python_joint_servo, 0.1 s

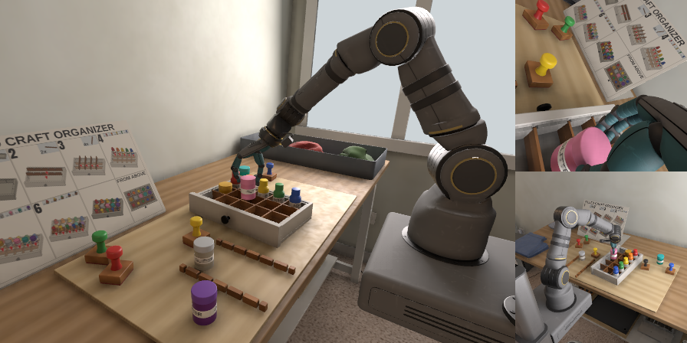R joints -12 26 -28 106 65 38 -88, 535 -19 135, 0 0 -100, 88 48 0, 36, tips 13 16 104, 18 66 105, 4 65 105. Torso joints 507. Base. Camera 121 638 421, 48 -82 -32, -86 -52 4
arm.servo_j([-0.215, 0.456, -0.495, 1.846, 1.133, 0.671, -1.535])
arm.gripper.move(0.036)
arm.move_thumb(0.013, 0.016, 0.104)
arm.move_index(0.018, 0.066, 0.105)
arm.move_middle(0.004, 0.065, 0.105)
torso.move(0.507)
base.move(0.000, 0.000, 0.000)

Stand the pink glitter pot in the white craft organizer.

arm.servo_j([-0.121, 0.522, -0.497, 1.787, 1.172, 0.736, -1.633])
arm.gripper.move(0.021)
arm.move_thumb(0.014, 0.034, 0.100)
arm.move_index(0.017, 0.053, 0.103)
arm.move_middle(0.004, 0.058, 0.104)
